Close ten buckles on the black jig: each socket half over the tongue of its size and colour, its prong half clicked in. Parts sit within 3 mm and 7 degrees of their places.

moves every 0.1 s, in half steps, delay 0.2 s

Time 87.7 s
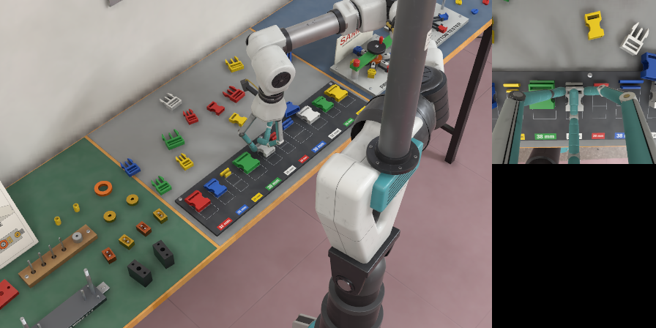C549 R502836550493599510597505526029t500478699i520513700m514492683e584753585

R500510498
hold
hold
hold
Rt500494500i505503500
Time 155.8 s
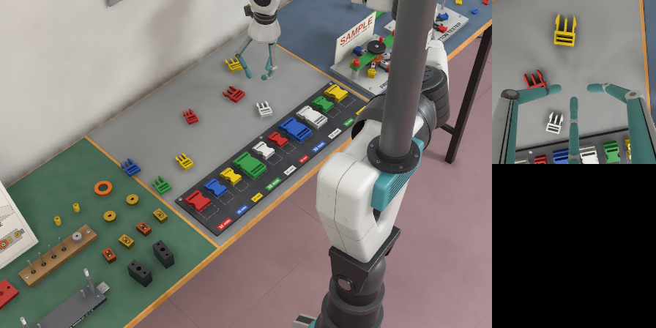C549 R501830614497600505600503502036t500467700i529517700m495503700e591751584

R439514562504512501500
R460518541504510501500
R479516521
hold
hold
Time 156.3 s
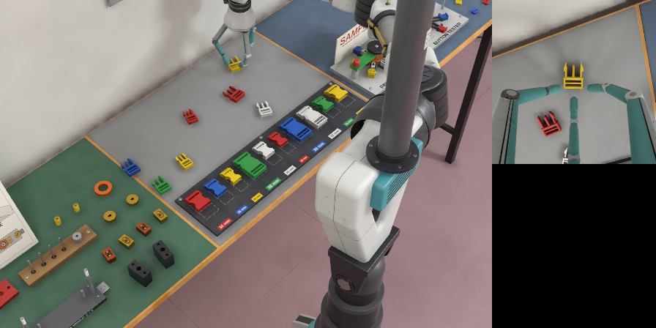C549 R486833629498600506600503493036t500467700i529517700m495503700e569753585

hold
hold
R500506498
R500514498500500502500
R500520498
R501520496
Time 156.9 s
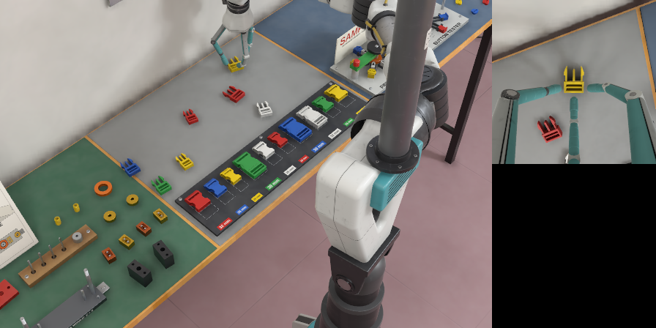C549 R486834630497600507600503492036t500467700i529517700m495503700e568754585

R501518496
R501514496
R500510498
hold
hold
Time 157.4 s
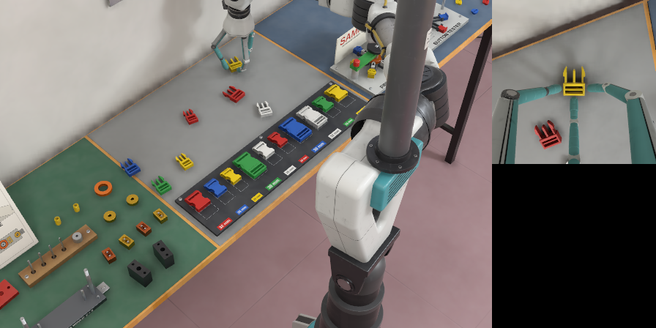C549 R486838630497600506600504492036t500467700i529517700m495503700e568756584

R501496496
hold
hold
Rt500506500i494496500
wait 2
Rt500503500i496497499
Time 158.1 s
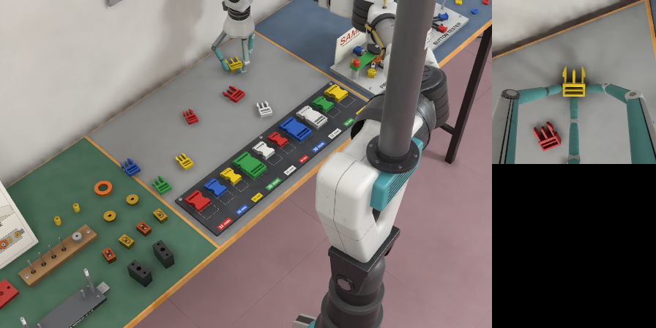C549 R486839630497600506600504492034t500469700i528516700m495503700e568756584

Rt500505499i495496498
Rt500506499i493494497
Rt500507498i492492497
Rt500508498i492490497
Rt500509498i493489498
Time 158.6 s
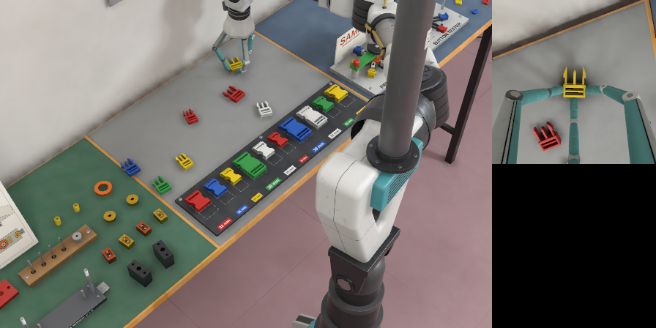C549 R486839630497600506600504492028t500472700i524515699m495503700e568756584

hold
hold
hold
hold
R501496496
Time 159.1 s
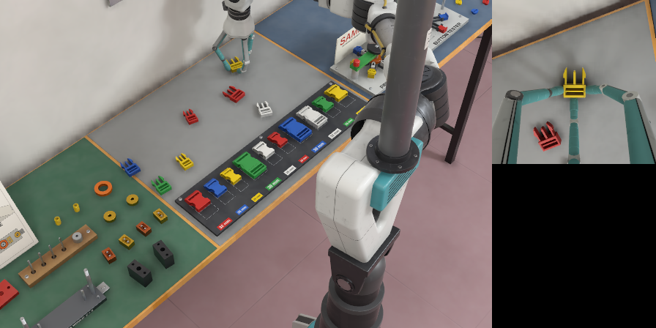C549 R486839630497600506600504492028t500473699i524515700m495503700e568756584

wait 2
R501478496
R505462495500498500500
R527446484500494500500
R555444469500492500500
R586456452500490500500
R608474441500488500500
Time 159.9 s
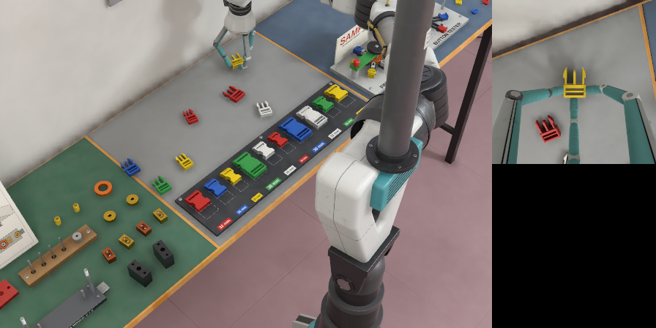C549 R488834629497600506600504494028t500473699i524515700m495503700e569755585

R619488432498486498500
R623494429498486498500
R623496429498486500500
R625496429498488500500
R625496429498488500500
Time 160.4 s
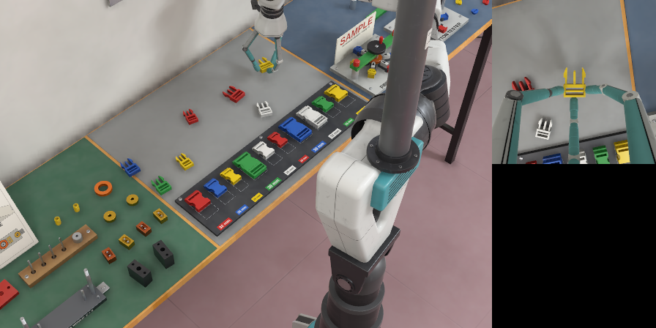C549 R509830617496600507600504502028t500473699i524515700m495503700e594751584

R626496427498488500500
R623496429498488500500
R623496429498486500500
R623496429498486498500
R623498429498486498500e608448423
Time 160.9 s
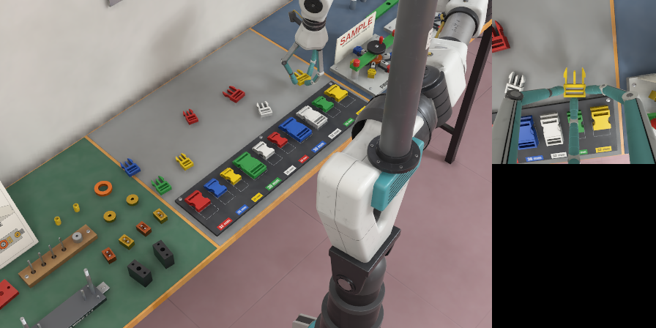C549 R535830604495600506599504511028t500473699i524515700m495503700e620744575

R623498429498488500500
R621498432500488500500
R608506439500488500500
R588518450498488500500
R555530468498490500500
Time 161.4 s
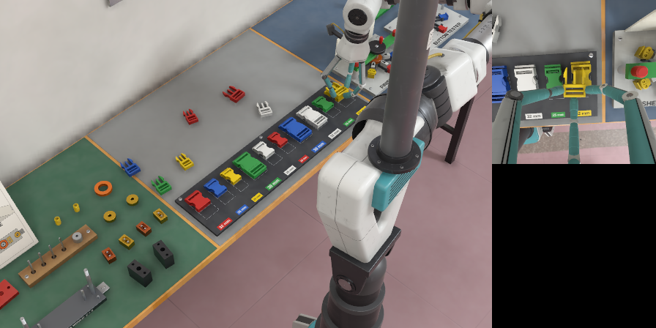C549 R560830591495600506598504520028t500473699i524515700m495503700e642733559

R527534482
R509526491
hold
hold
hold
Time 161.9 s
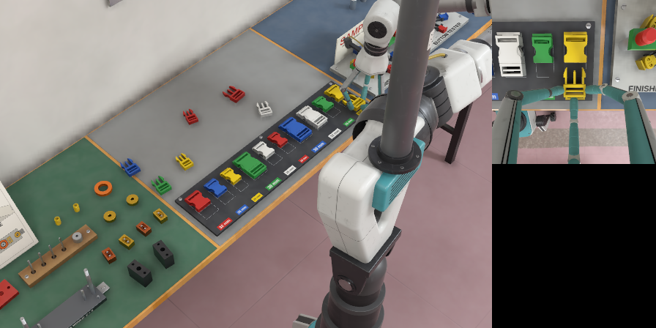C549 R569835586495600505597504525028t500473699i524515700m495503700e649728551

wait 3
R498498498
hold
hold
R498500498502500500500
R500504498504500503500
R500508498508500503500
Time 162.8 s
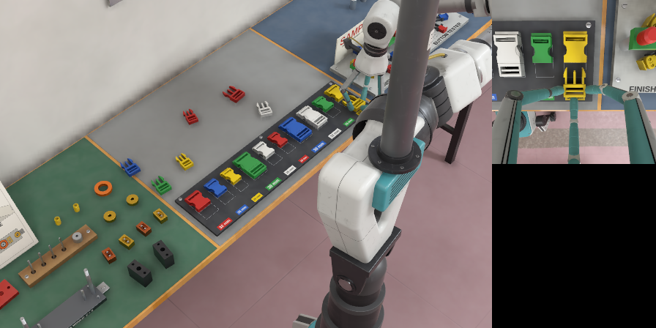C549 R569836586495600505597504525028t500473699i524515700m495503700e649728551

R498508502
R493504503
R491500507
R489500508
R489498508
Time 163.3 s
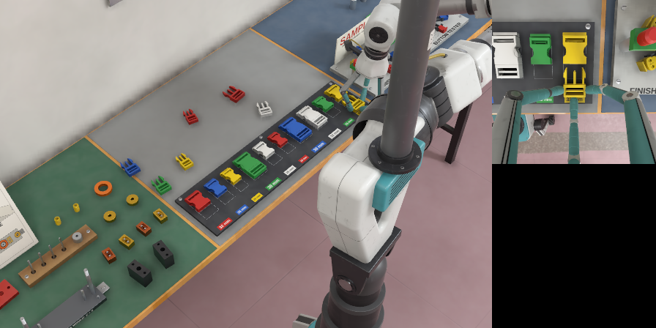C549 R569837586493599508597504525028t500474699i524515700m495503700e649728551

R488498510
R488498510
R488500510
R489500508
R489500508
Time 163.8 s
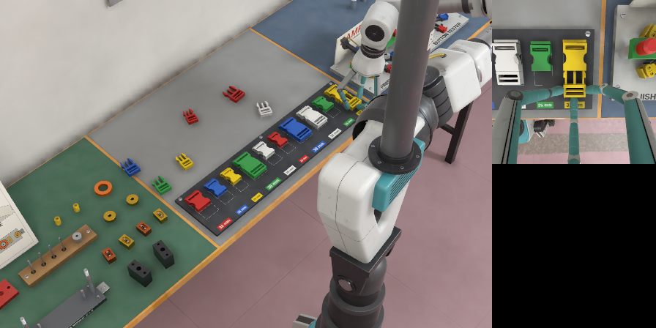C549 R566837588493599508597504525028t500474699i524515700m495503700e647729553

R489498508
R489498508
R489498508
R489500508
R489500508
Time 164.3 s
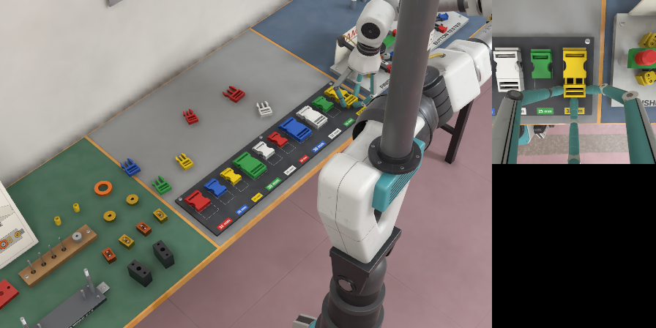C549 R564837591493599508597505525028t500474699i524515700m495503700e646730555

R489500508
R489498508
R489498508
R486498510
R486500512
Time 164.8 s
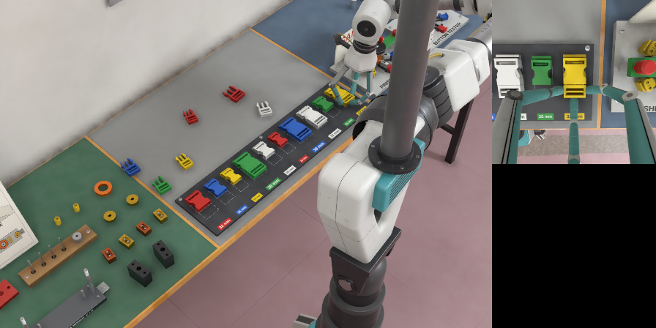C549 R562837593493599508597504525028t500474699i524516700m495503700e644731557

R500498498t500498500i500496499
R503498494t500497501i502492500m503498499
Rt500497501i504488499m506496497
Ri504486500m507496497
Rt500503500i501486499m508497497
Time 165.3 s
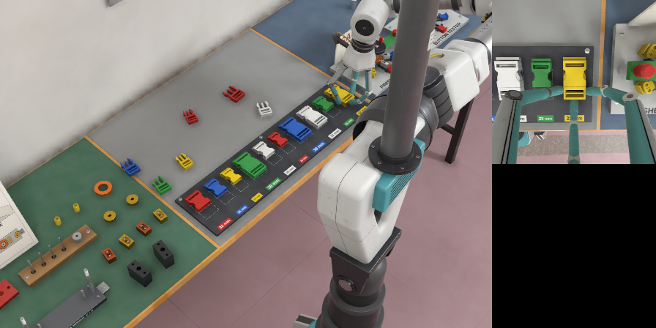C549 R562837593494599508597504525030t500472700i523516699m493504700e643732557

Rt500506499i498488499
R499498496
R501498494
R503498492t500504498i492504498m499502501
R503498492500498502500t500507498i487506497m498504502
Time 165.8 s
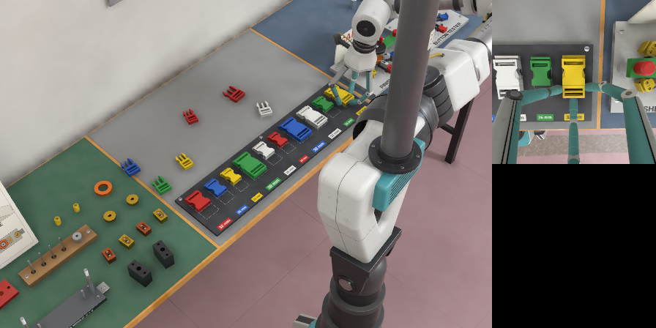C549 R562837593494599508597504525030t500471700i528511701m495502699e644731557

Rt500508497i484507496m497505502
Rt500509498i486501496
R503498494i492493497m497502500
Rt500506500i499485499m497500500
Rt500492500i506504500m500498500
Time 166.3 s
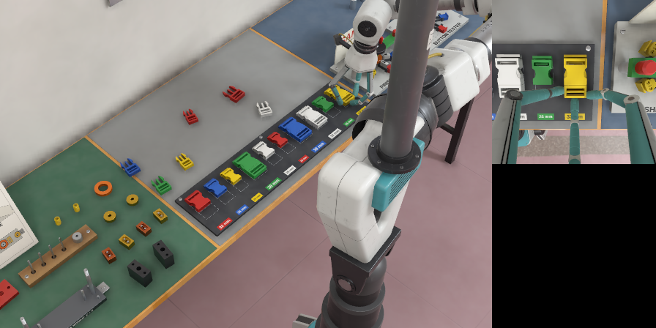C549 R562837592492599508596505526027t500475699i517522698m495505700e644731556

Rt500488499i510509500m501496500
Rt500490498i509513499m502496500
Rt500496500i504506500
Rt500503501i501495501m500501500
Ri500489501m499502500
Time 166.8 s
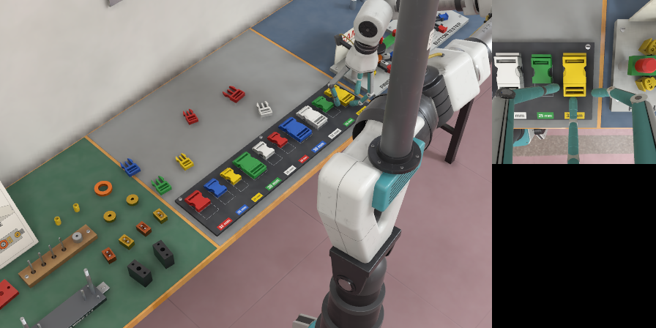C549 R563837592493599508597505526042t500463698i527530698m495501699e645731556

Rt500503501i501490501m499502500
Ri501494501
Rm500501500
hold
hold
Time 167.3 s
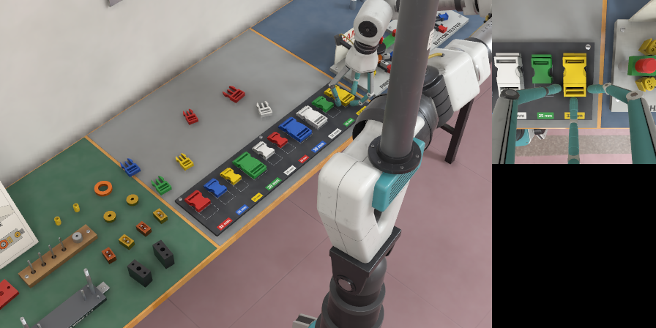C549 R563837592493599508597505526036t500467700i529518699m495503699e645731556

R503480494
R499466494i500499500
R472454496500498498500
R435456503
R398470510500496498500
R375484514498496498500
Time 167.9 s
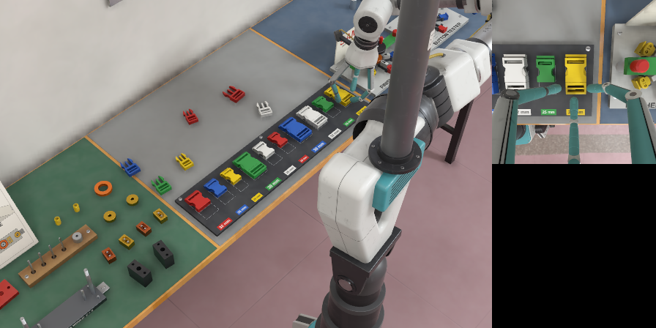C549 R561833592493599508596505526036t500467700i529517700m495503699e645730555

R363492515498496500500
R359496514498496500500
R359496514500496500500
R359498514500496498500
R359498514500496498500e375546557
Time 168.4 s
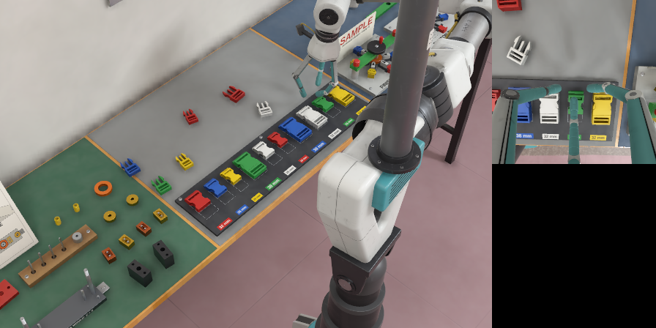C549 R536830595494600506596504529036t500467700i529517700m495503699e628740570

R359498514500496498500e368538550
R359496514500496500500
R363496513500496500500
R375502512500496500500
R391508511500496500500
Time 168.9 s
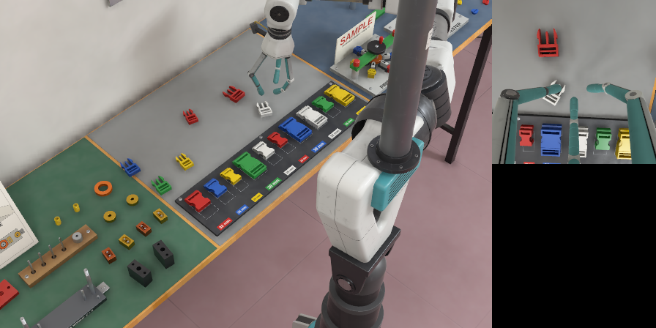C549 R507830598495600505595503531036t500467700i529517700m495503699e602750582

R420514507502496500500
R447518504502496500500
R472514500
R488508498
hold
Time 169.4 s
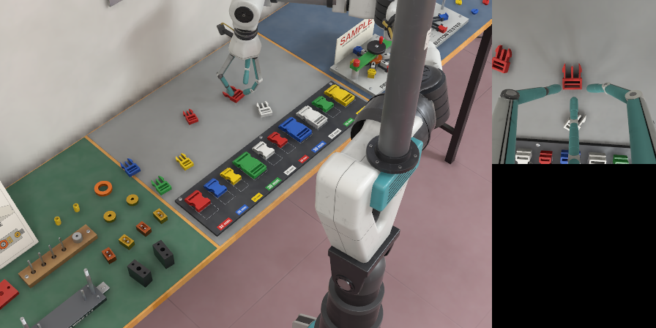C549 R489833600495600505594503534036t500467700i529517700m495503699e581755585

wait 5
R503496496
hold
hold
hold
hold
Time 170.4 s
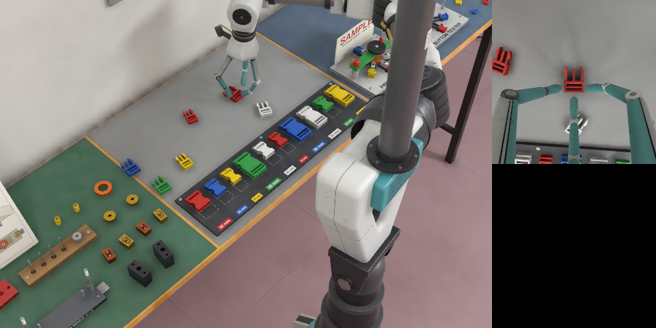C549 R488834600495600505594503534036t500467700i529517700m495503699e580755585

R498506498
R498514500
R498520500498500502500
R498522498
R501518496
R501516496
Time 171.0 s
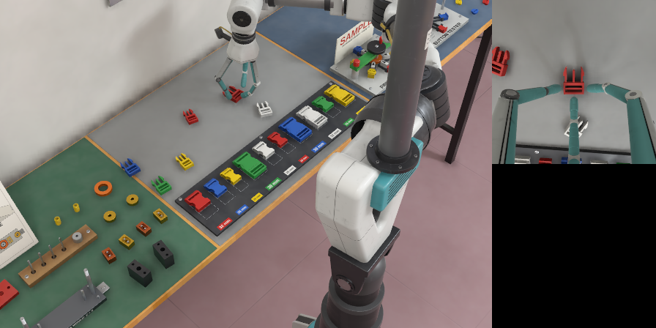C549 R488836600495600504594503534036t500467700i529517700m495503699e580756584

hold
hold
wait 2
Rt500507500i494497500
hold
Rt500505500i496497500
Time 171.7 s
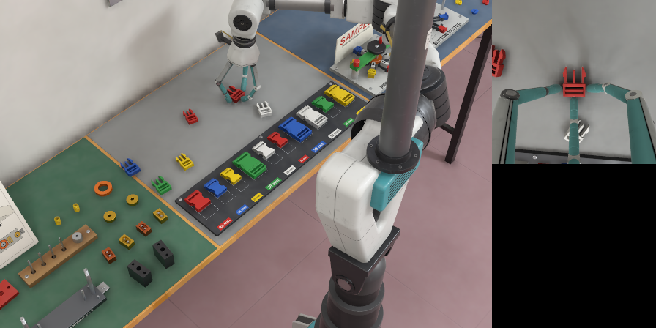C549 R488839600494600504594504534036t500467700i529517700m495503699e580757584

Rt500503500i497497500
Rt500504499i495494499
Rt500505499i494492499
Rt500506499i493491498
Rt500507498i492489497
Rt500508498i491488497
hold
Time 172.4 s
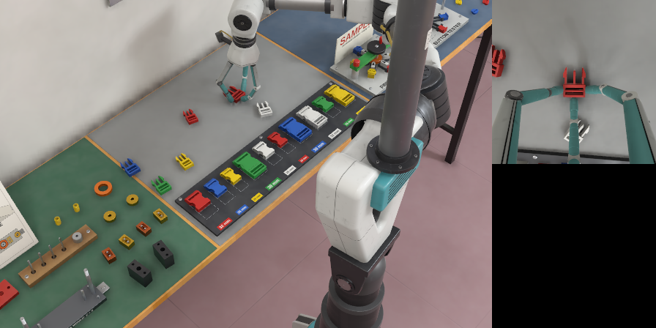C549 R488839600494600504594504534028t500472700i524515700m495503699e580757584

hold
R500480498
R499464492502502500500
R497448467
R493446434
R488458399500502498500
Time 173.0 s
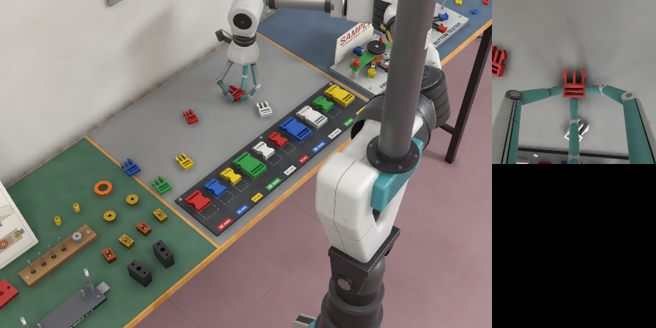C549 R488837600494600504594504534028t500473700i524514700m495503699e580757584

R485476377500504498500
R481490362
R482498356498504500500
R483498354e464510499
R485498354
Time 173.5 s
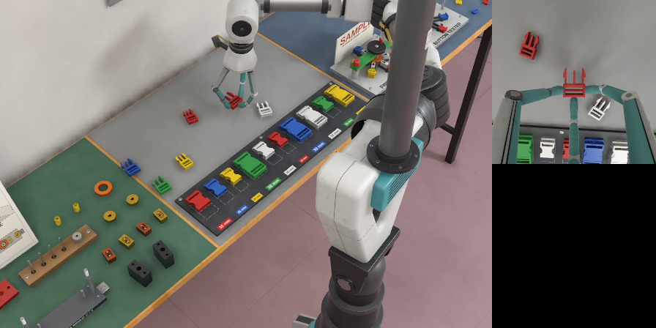C549 R486830582495600505595503532028t500473700i524514700m495503699e578756585

R483498354500502500500
R483498354500504500500
R483498354
R483498354498504500500
R485498354
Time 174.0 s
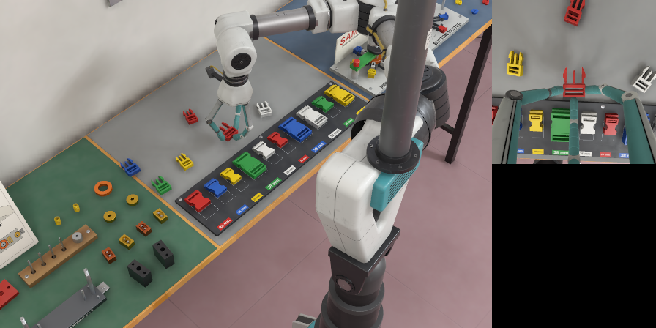C549 R482830553495600505595503530028t500473700i524514700m495503699e567759584

R485498354498502500500
R484498356500502500500
R482500356500504500500
R482500356e390522452
R484500358500504500500
